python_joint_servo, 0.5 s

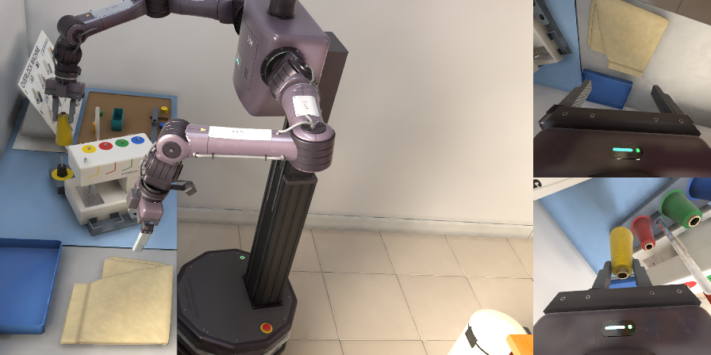R joints 80 33 -97 56 -62 14 43, 633 -206 223, 11 32 -94, -95 31 0, 38. L joints 118 80 -125 104 -67 3 113, 479 408 320, 24 -10 -97, 1 99 -10, 110. Torso joints 871. Base. Camera 627 1388 1282, -33 -72 -61, -94 28 18
right.servo_j([1.403, 0.578, -1.685, 0.979, -1.083, 0.253, 0.752])
right.gripper.move(0.038)
left.servo_j([2.061, 1.404, -2.175, 1.806, -1.168, 0.052, 1.966])
left.gripper.move(0.110)
torso.move(0.871)
base.move(0.000, 0.000, 0.000)

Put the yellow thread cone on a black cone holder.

right.servo_j([1.390, 0.464, -1.690, 0.956, -1.027, 0.190, 0.949])
right.gripper.move(0.000)
left.servo_j([2.063, 1.405, -2.174, 1.808, -1.172, 0.052, 1.967])
torso.move(0.870)
